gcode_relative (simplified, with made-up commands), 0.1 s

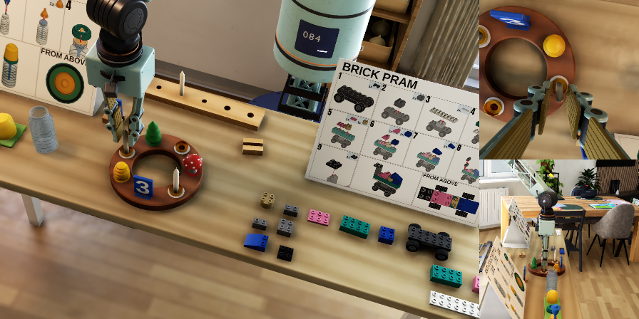R 832 -343 91, 0 0 -100, 0 -100 0, 24. Camera 1690 69 1123, -64 -10 -76, -27 96 10

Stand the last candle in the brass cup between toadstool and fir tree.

G91 G1 X0.0 Y0.0 Z11.0
